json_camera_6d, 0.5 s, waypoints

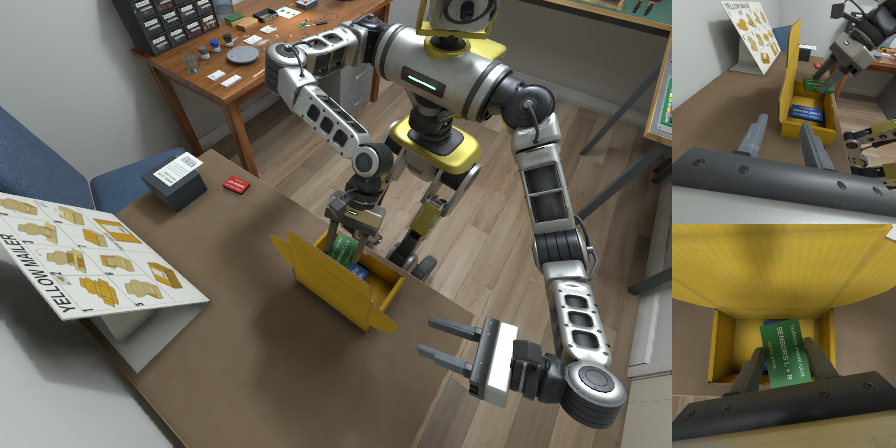R 14 59 651, -26 84 48, -90 -38 19, 54. L 159 190 504, -82 -15 55, 51 -62 60, 45. Base. Camera 691, 1 -56 -83
{"right": {"position": [0.014, 0.059, 0.651], "rotation": [-0.342, 0.382, -0.859, -0.904, -0.383, 0.189], "gripper": 0.054}, "left": {"position": [0.159, 0.190, 0.504], "rotation": [-0.252, -0.770, -0.586, 0.510, -0.620, 0.596], "gripper": 0.045}, "base": [0.000, 0.000, 0.000]}

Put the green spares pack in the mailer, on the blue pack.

{"right": {"position": [0.024, 0.129, 0.705], "rotation": [-0.543, 0.325, -0.774, -0.791, -0.507, 0.342], "gripper": 0.071}, "left": {"position": [0.159, 0.190, 0.504], "rotation": [-0.251, -0.770, -0.587, 0.510, -0.620, 0.596], "gripper": 0.045}, "base": [0.000, 0.000, 0.000]}
